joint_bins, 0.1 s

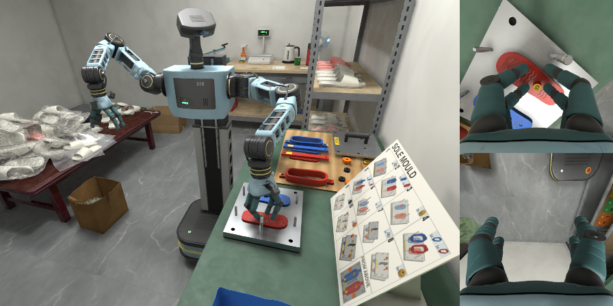R joints 25 132 -22 135 -56 71 112, 302 -360 197, 0 0 -100, 0 100 0, 112, tips 19 -66 131, 19 66 131, -19 66 131, -19 -66 131. L joints 94 50 -107 70 -93 71 -34, 600 385 63, 17 12 -98, 56 -83 -1, 23, tips 19 20 131, 19 -19 131, -19 -20 131, -19 20 131. Torso joints 683. Base. Camera 1185 431 603, -85 -22 -48, -23 97 -3

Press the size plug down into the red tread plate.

128 128 128 128 128 128 128 255 128 128 128 128 128 128 128 128 128 128 128 128 128 127 129 125 131 129 125 35 128 128 128 128 128 128 128 128 128 128 128 128 128 128 128 128
